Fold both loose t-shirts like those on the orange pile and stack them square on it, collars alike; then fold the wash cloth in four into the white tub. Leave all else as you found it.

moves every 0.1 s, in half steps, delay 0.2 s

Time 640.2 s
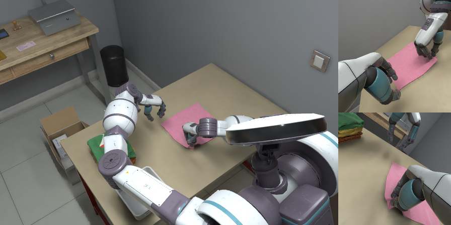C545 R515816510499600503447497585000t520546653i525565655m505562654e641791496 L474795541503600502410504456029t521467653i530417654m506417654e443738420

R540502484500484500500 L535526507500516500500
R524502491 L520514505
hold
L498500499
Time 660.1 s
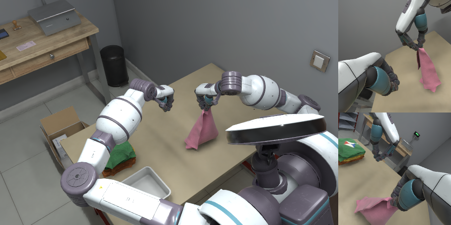C545 R529757518500600510431493572000t520546653i525565655m505562654e645763513 L485756516500599510443508418000t519447653i530436654m506437654e420715388

Lt504482493i499513495m501505498
Lt504480492i499514494m501506497
Lt504482493i499513495m501505498
Lt504483494i499512495m500505498
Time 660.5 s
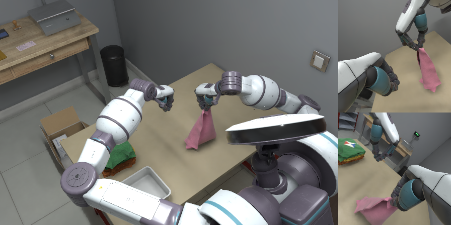C545 R529757518500600510431493572000t520546653i525565655m505562654e645763513 L485756516500599510443508418000t519446652i530436654m506437654e420715388

Lt504482493
Lt504485495i499511496m500504498
Lt503488496i499509497m500503499
Lt503489496i499508497
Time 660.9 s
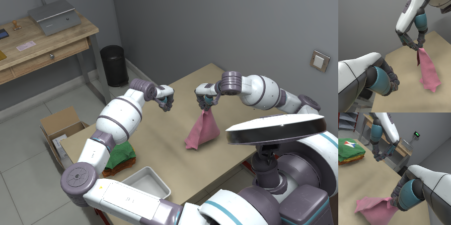C545 R529757518500600510431493572000t520546653i525565655m505562654e645763513 L485756516500599510443508418000t519447653i530436655m506437654e420715388

Lt503491497i500506497m500502499
Lt503493498i500505498m500501499
Lt503491497i500506498m500502499
Lt503487496i499509497m501503499
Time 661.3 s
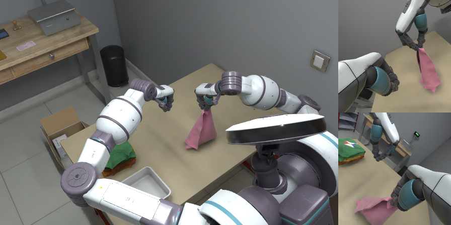C545 R529757518500600510431493572000t520546653i525565655m505562654e645763513 L485756516500599510443508418000t519447653i530435655m506437654e420715388

Lt503489496i499508497
Lt503491497i499507497m500502499
Lt503492498i500506498
Lt503491497i500507497
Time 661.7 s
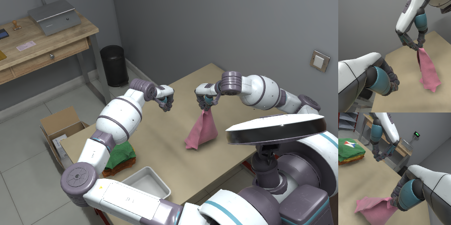C545 R529757518500600510431493572000t520546653i525565655m505562654e645763513 L485756516500599510443508418000t519447653i530436655m506437654e420715388

hold
Lt503493498i499505498m501501499
Lt503490496i499507497m501502498
Lt503488496i499509497m501503499
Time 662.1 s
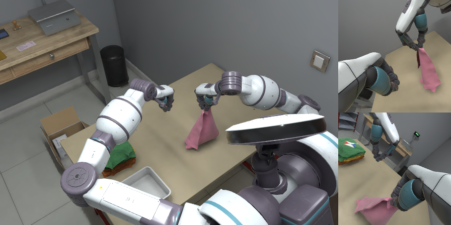C545 R529757518500600510431493572000t520546653i525565655m505562654e645763513 L485756516500599510443508418000t519447653i530436655m506437654e420715388

Lt503485495i499511496m500504498
Lt504482493i499513495m500506498
Lt503489497i499508497m500503499
Lt503491497i500507497m500502499
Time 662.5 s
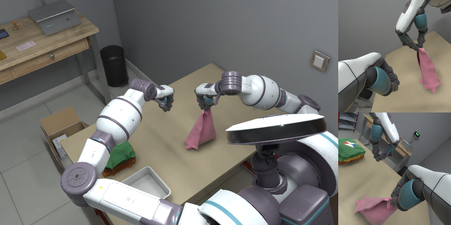C545 R529757518500600510431493572000t520546653i525565655m505562654e645763513 L485756516500599510443508418000t519446653i530436655m506437654e420715388

Lt503494498i500505498m500501499
Lt503495498i500504498
Lt503491497i499507497m501502499
Lt503487495i499510496m501504498
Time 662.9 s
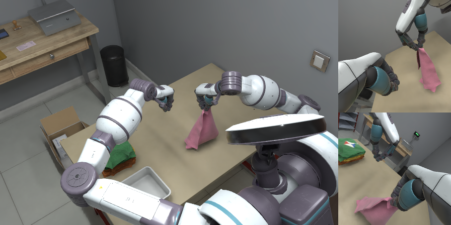C545 R529757518500600510431493572000t520546653i525565655m505562654e645763513 L485756516500599510443508418000t519447653i530435655m505437654e420715388

Lt504482493i499513495m501505497
Lt504481493
Lt504481493i499514495
Lt504482494i499513495
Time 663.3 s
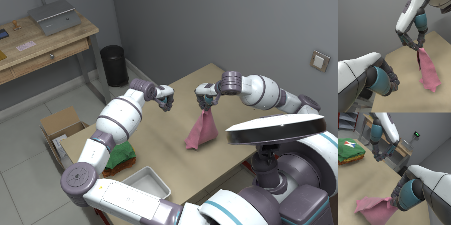C545 R529757518500600510431493572000t520546653i525565655m505562654e645763513 L485756516500599510443508418000t519446652i530436655m506437654e420715388

Lt504487495i499510496m500504498
Lt503491497i499507497m500503499
Lt503492497m500502499
Lt503488496i500509497m500503499
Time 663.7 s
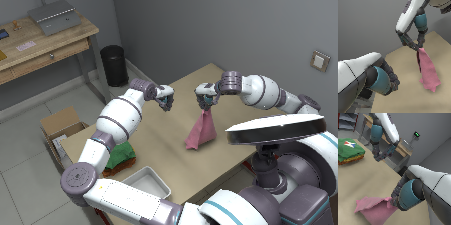C545 R529757518500600510431493572000t520546653i525565655m505562654e645763513 L485756516500599510443508418000t519447653i529436655m506437654e420715388

hold
Lt503488496
Lt503493497i499506497m500502499
Lt503494498i499505498
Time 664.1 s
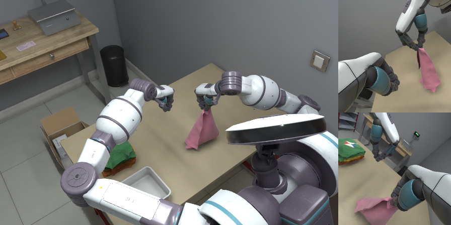C545 R529757518500600510431493572000t520546653i525565655m505562654e645763513 L485756516500599510443508418000t519446653i530436655m506437654e420715388

Lt503492497i499506497
Lt504482494i499512495m501505498
Lt504483494
Lt504483494
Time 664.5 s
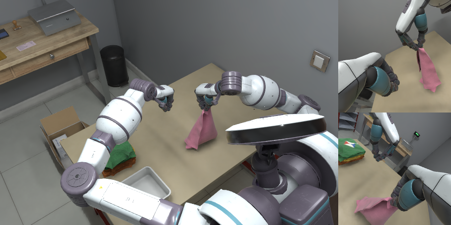C545 R529757518500600510431493572000t520546653i525565655m505562654e645763513 L485756516500599510443508418000t519447652i530436654m506437654e420715388

Lt503490496i499508497m500503498
hold
hold
R498498503499502502500 L493502496499494497500t504488496
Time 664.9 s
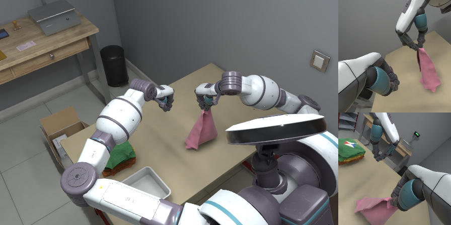C545 R529757518500600510431493572000t520546653i525565655m505562654e645763513 L485756516500599510443508418000t519447652i530436655m506437654e420715388

R497496505500506504500 L485504494499488495500t503499499i500499499m500494500
R493494508499508506500 L480506491498484492500t502517502i501483501m500482502
R493494508498508508500 L478506490498484492500t503524502i500476501m500477502e491498476
R491494511498510508500 L478508490497482489500t502527501i500474500m500477500
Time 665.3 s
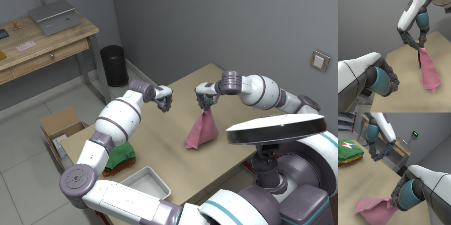C545 R528757519498600509433491574000t520546653i525565655m505562654e645764513 L483757515503600509450510414000t520449652i530432654m506431654e419716386

R491494511498512508500 L477508489497478489500t500518499i500485499m500486499
R490494513497514510500 L475512488495476488500m500492499
R490492513496514511500 L472512488496474486500m500497500
R490492513497516512500 L474514489496474486500t500501500
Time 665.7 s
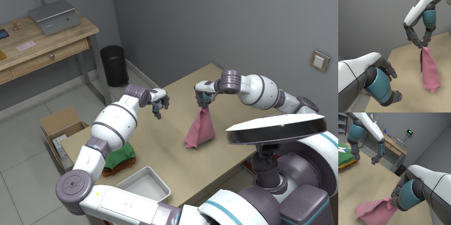C545 R526755521492599507440489580000t520546653i525565655m505562654e643765513 L478759513509599508464511407047t521476653i530407654m506408654e417716380

R490492513498516511500 L478512490496474484500
R488494512498514511500 L480512491495474485500
R488494512497514510500 L480514491496472486500e494500475
R490496513497514510500 L483514493496472486500
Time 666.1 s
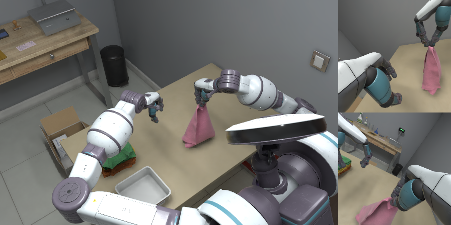C545 R523754524484598506451486586000t520546653i525565655m505562654e641767512 L473761510519598507486510402049t521477653i530407654m506407654e415718375

R492496514497516512500 L483512493496474486500
R491498511497516512500 L490514494496474486500
R488496512498516511500 L491514495496474486500
R488496512497514510500 L493516496496474486500
